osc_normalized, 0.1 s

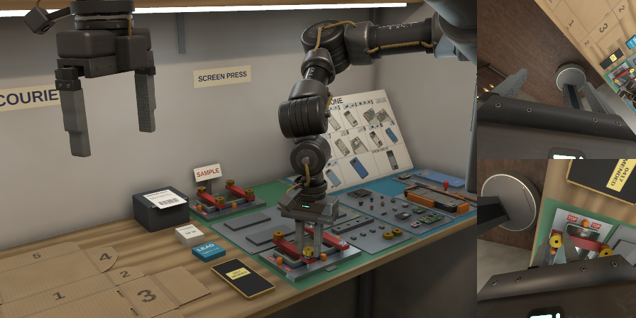R 418 -81 909, 0 0 -100, 100 -1 0, 25. L 517 367 1258, 0 0 -100, 0 -100 0, 110. Base. Camera 133 802 1391, 43 -85 -29, -90 -44 -3

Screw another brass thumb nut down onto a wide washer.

[0.000, 0.000, -0.006, -0.009, -0.002, -0.360, 0.65, 0.000, 0.000, 0.000, 0.000, 0.000, 0.000, -1.00, 0.000, 0.000, 0.000]
